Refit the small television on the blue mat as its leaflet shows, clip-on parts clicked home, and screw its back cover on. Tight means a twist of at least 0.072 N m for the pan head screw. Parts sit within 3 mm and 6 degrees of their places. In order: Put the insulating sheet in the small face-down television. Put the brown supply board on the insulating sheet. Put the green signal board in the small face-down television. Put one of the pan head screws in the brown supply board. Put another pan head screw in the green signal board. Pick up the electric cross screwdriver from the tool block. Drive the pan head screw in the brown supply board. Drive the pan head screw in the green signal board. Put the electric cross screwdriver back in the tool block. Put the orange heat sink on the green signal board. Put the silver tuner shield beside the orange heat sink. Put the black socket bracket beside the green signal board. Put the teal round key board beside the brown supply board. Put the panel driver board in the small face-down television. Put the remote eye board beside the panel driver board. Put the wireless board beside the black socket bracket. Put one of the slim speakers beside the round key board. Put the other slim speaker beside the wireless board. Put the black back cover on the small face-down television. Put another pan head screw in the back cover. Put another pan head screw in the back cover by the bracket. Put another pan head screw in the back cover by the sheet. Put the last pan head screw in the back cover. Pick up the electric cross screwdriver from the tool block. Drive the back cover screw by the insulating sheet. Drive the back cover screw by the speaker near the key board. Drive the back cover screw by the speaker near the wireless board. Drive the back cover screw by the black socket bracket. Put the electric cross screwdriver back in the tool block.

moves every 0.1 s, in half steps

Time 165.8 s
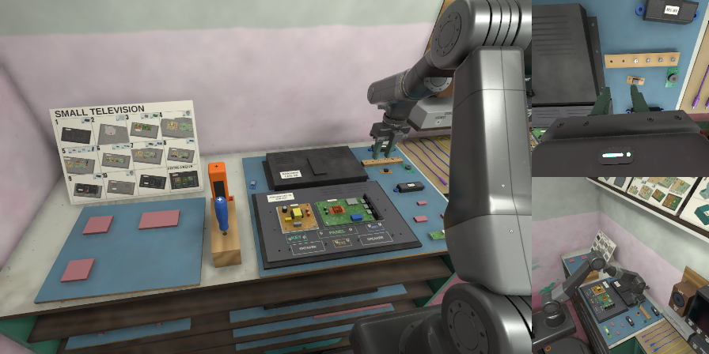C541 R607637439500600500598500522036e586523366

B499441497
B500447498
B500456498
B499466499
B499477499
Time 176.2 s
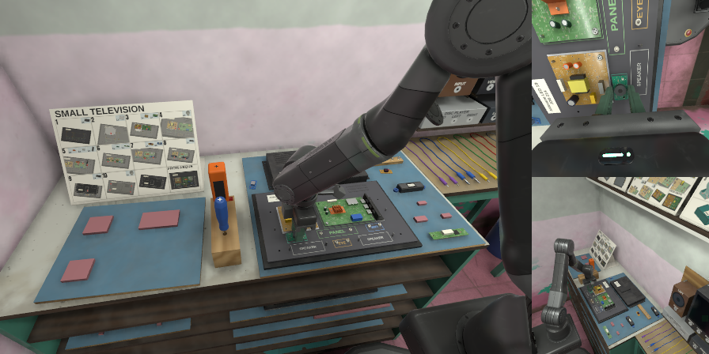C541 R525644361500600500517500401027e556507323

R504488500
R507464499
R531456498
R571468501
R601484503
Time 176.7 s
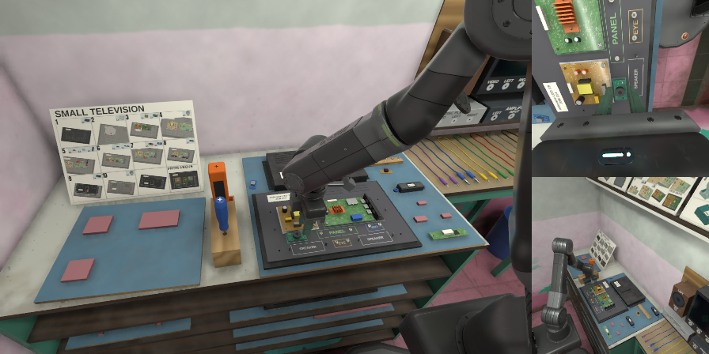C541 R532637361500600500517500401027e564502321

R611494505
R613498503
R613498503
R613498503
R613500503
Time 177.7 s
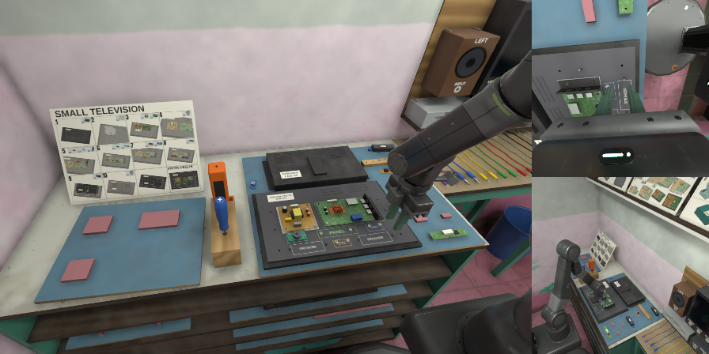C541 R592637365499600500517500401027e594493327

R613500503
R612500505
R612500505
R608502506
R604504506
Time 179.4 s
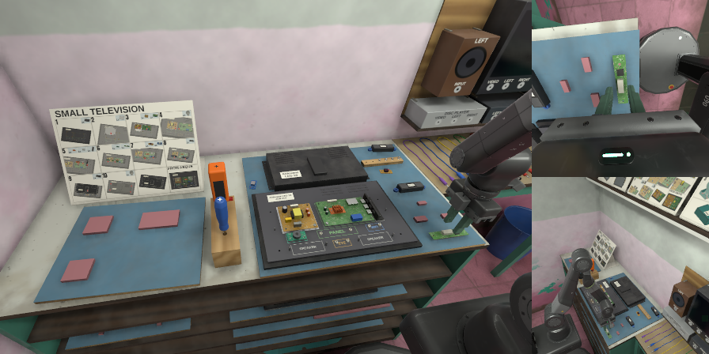C541 R632643367500600500516500401027e616498340

R499500497
hold
hold
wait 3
R498514499
R498530499
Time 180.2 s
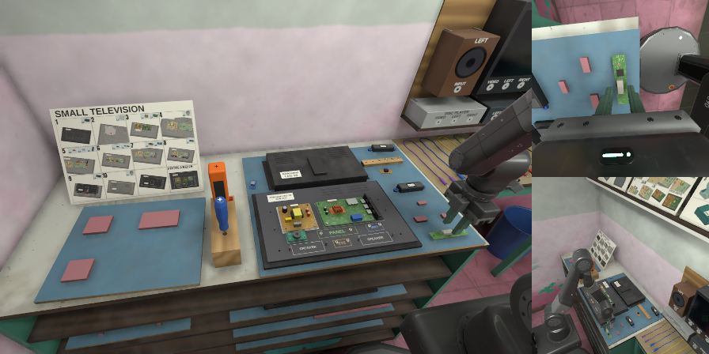C541 R632645367500600500516500401027e615498342

R498532499500498500500
R499524497
R499512497
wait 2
R501498498500500500473
hold
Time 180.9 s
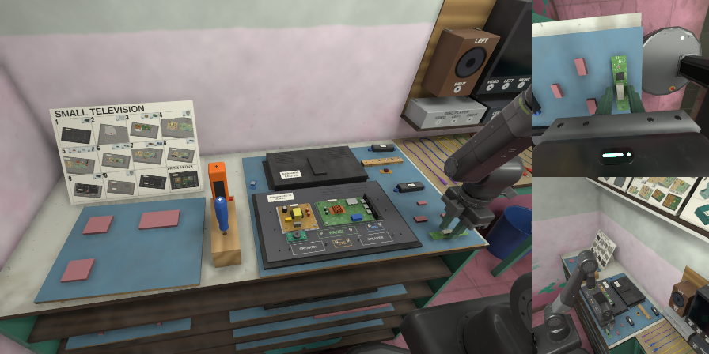C541 R632650367500600500517500401027e616502348

hold
hold
hold
hold
R498496499
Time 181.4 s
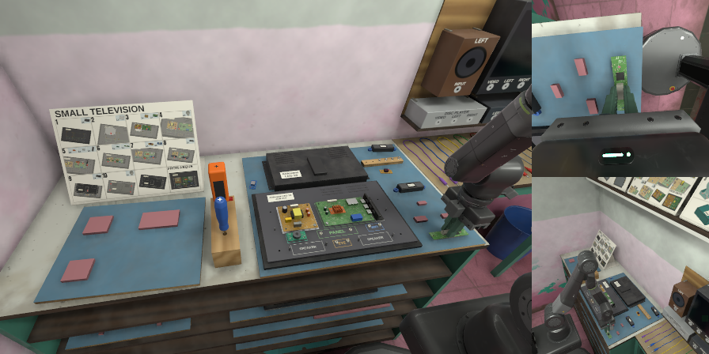C541 R632650367500600500517500401011e616502348

R500476500
R496452498
R477436497
R453436498
R423458498
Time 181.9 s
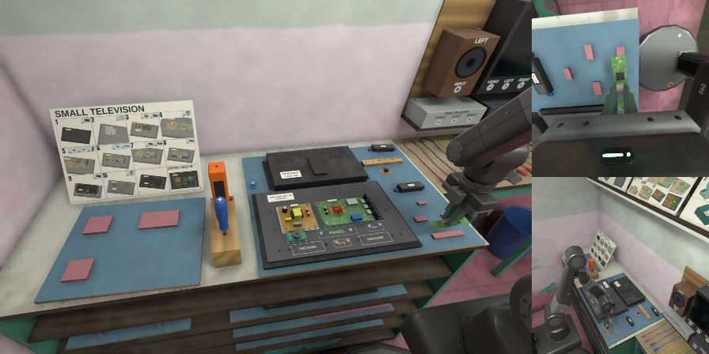C541 R625636367500600500517500401011e612494333

R399484499
R388498499
R386502498
R386502498
R385500500
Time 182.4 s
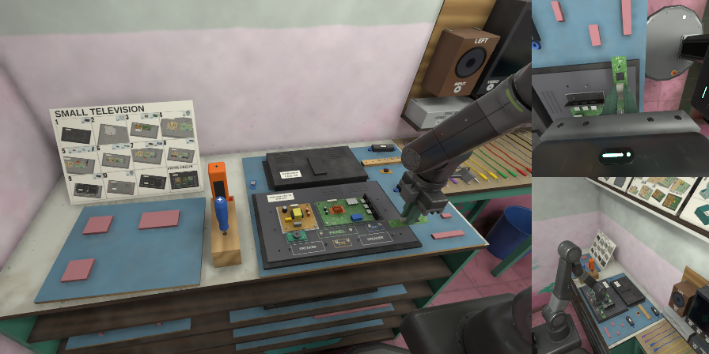C541 R595636367501600500517500401011e597493328

R387500501
R387500501
R388500499
R388500499
R390500500
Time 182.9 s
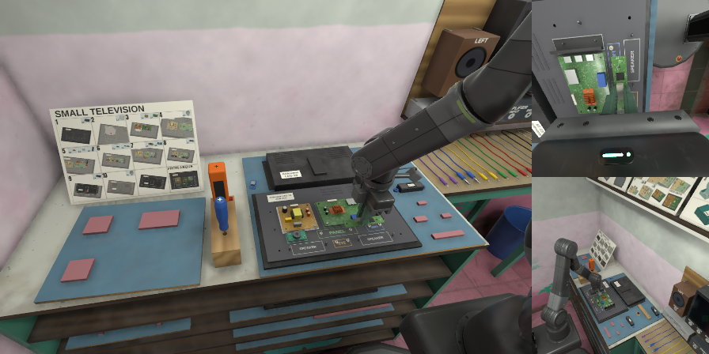C541 R565636366501600500517500401011e582495324

R400502500
R433512500
R465524501
R488522502
R497514501
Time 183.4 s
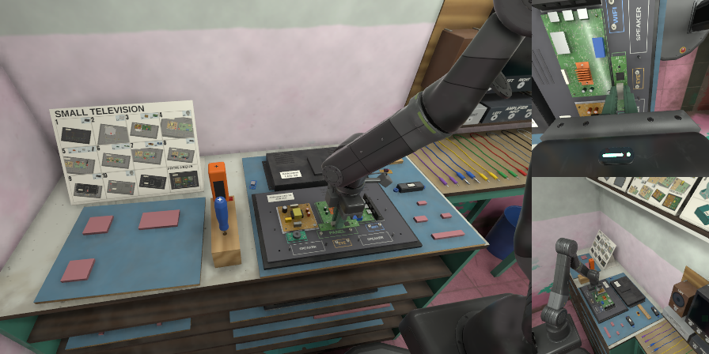C541 R552640366500600500517500401011e572500326

R503506499
R503502499
hold
hold
hold
hold
R503498499
hold
hold
R503500499
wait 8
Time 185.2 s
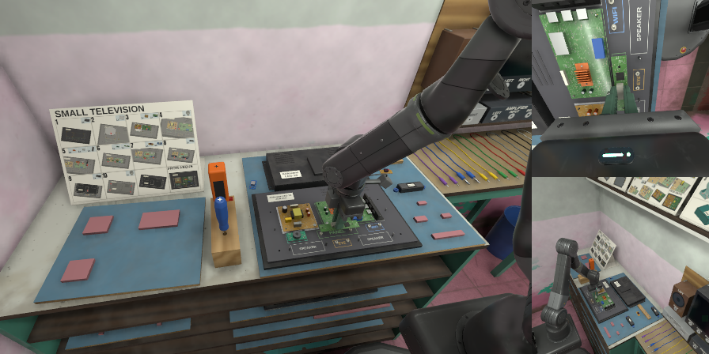C541 R552640366500600500517500401011e572500326

R503510499
R503520499
R503520499
R501514498
R501512498
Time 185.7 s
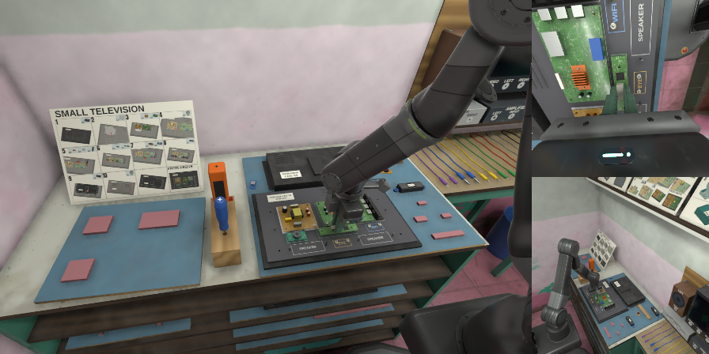C541 R552644366500600500517500401011e569503329

R501510498
hold
R503504499
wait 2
R503508499
R503512499
R503514499
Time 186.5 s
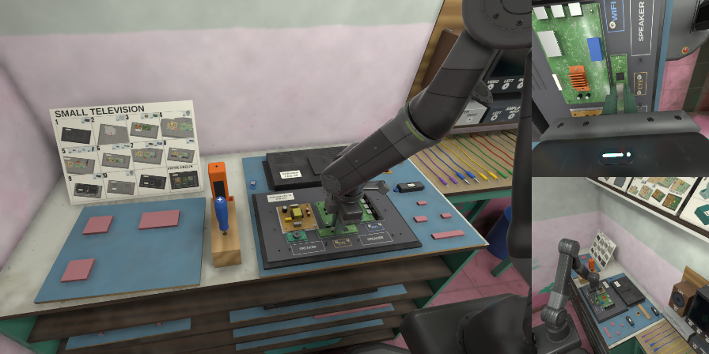C541 R552646366500600500517500401011e568503329

R503516499
hold
R503514499
R503508499
R503500499
R503494499
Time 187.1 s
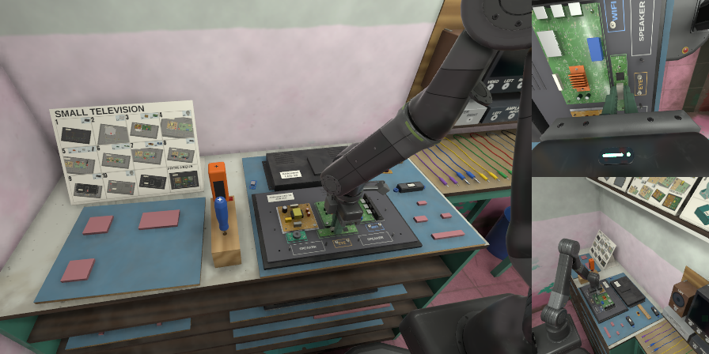C541 R552646366500600500517500401011e568503329

R503492499
hold
hold
R501490498500500500515
hold
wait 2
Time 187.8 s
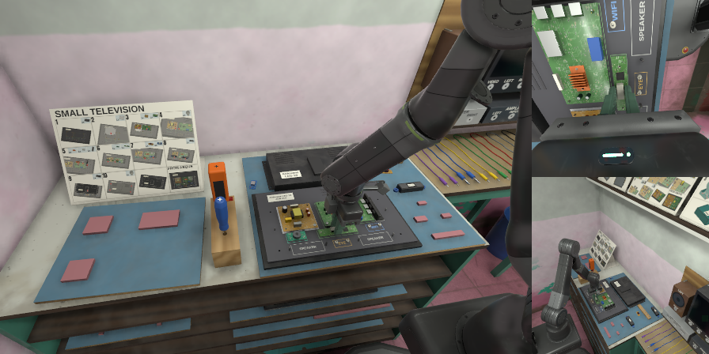C541 R552645366500600500517500401025e568503329

R503492499
hold
R504488500
R506464502
R521456522
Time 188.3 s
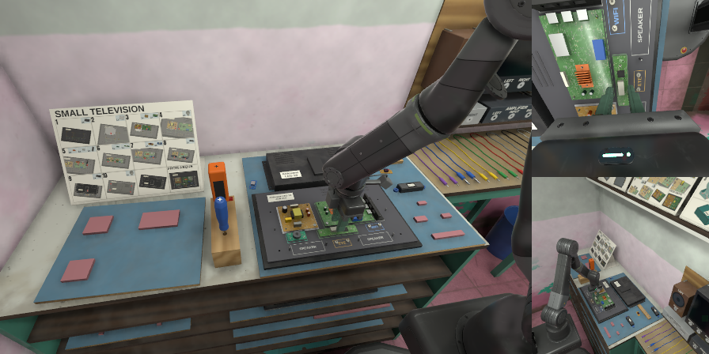C541 R553640367500600500517500401026e572501327

R548468552500504500500
R569484574500506500500
R574494583500506500500
R576500583501506498500
R575500585501506498500
